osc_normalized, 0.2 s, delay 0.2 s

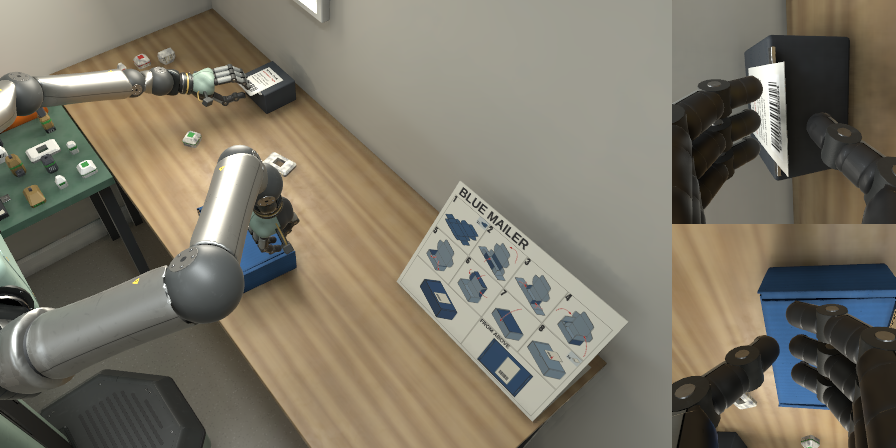R 586 -154 183, 16 15 -98, -98 14 -13, 6, tips 0 -12 145, 23 11 147, 0 11 146, -23 11 147. L 843 412 78, 88 -33 -34, -32 12 -94, 30, tips 0 24 145, 23 -22 146, 0 -23 147, -23 -23 146. Base. Camera 235 -805 1200, 37 47 -80, 79 -62 0

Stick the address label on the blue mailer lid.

[0.000, 0.000, 0.000, 0.000, 0.000, 0.000, 0.90, 0.000, 0.000, 0.000, 0.000, 0.000, 0.000, 0.000, 0.000, 0.000, 0.000, 0.000, 0.000, -0.002, 0.001, 0.002, 0.000, 0.000, 0.000, 0.56, 0.000, -0.015, -0.001, 0.000, 0.012, -0.002, 0.000, 0.015, -0.002, 0.000, 0.009, -0.002, 0.000, 0.000, 0.000]
